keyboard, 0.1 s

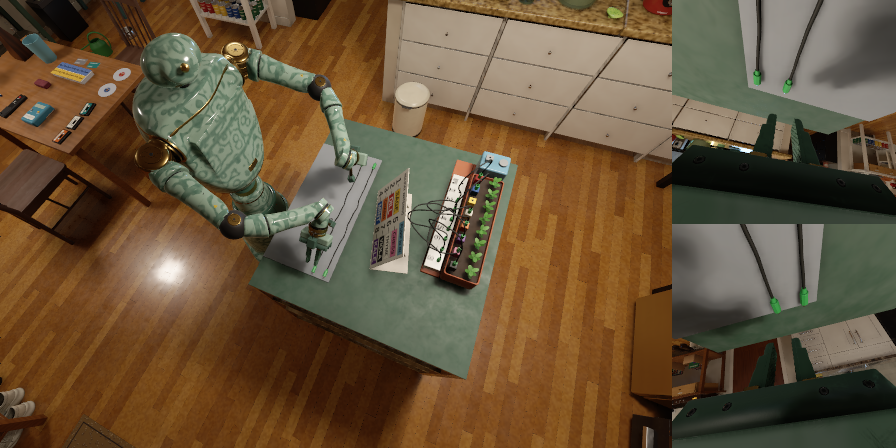R -187 1112 370, -25 76 -60, 91 -3 -41, 23. L 6 1111 838, 26 75 61, -93 3 35, 22. Base. Camera 2093, -8 90 42, 100 9 0

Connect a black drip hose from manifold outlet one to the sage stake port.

R> a1 f9 s1 j1 L> d1 f9 w3 i1 e1
